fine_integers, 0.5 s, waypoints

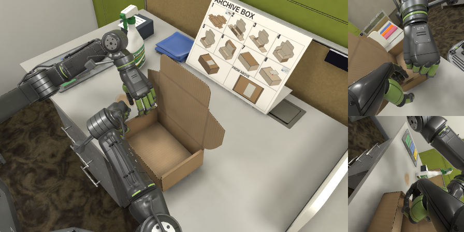R 465 152 73, 50 -3 -87, 8 100 2, 0, tips 17 41 105, 19 50 106, 6 45 63, -10 43 56, -22 42 51. L 523 186 98, 0 1 -100, -10 99 1, 44, tips 15 -17 124, 21 -76 126, 4 -76 125, -12 -77 121, -28 -79 109. Base. Camera 273 -398 781, 37 54 -76, 83 -56 1
46515,15225,7312,1128,26175,-51,0,1723,4074,10526,1948,5044,10630,646,4491,6286,-997,4299,5571,-2190,4182,5057,52299,18556,9817,1578,-31370,-163,4412,1485,-1689,12439,2110,-7596,12564,393,-7607,12529,-1223,-7662,12139,-2796,-7873,10944,0,0,0

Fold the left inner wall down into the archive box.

46451,15012,5865,1058,26239,-388,0,2024,5868,9416,2321,3384,9476,643,4465,6298,-1009,4325,5560,-2153,4183,5051,52128,19490,7164,1568,-31359,-158,4559,1498,-1647,12443,2092,-7683,12546,396,-7649,12536,-1220,-7684,12129,-2797,-7905,10941,2,1,3
